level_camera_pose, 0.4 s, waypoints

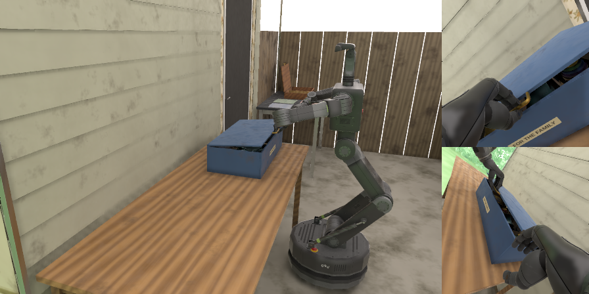R 560 600 2475, -31 93 -22, -76 -38 -53, 48, tips 15 15 125, 21 78 126, 4 79 126, -12 79 122, -27 82 109. L 368 595 2124, -38 92 13, 86 40 -33, 0, tips 16 -43 123, 21 -51 124, 4 -49 123, -12 -51 122, -27 -54 110. Base. Camera 1572, 0 31 95, 100 -1 0
R640650869469593478424462447048t500500500i500500500m500500500r500500500l500500500 L592649781462592513586540467000t500500500i500500500m500500500r500500500l500500500 B500500500

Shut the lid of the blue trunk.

L592650781463592513586540468000t502475488i499510495m500501499l499503499 B499500500
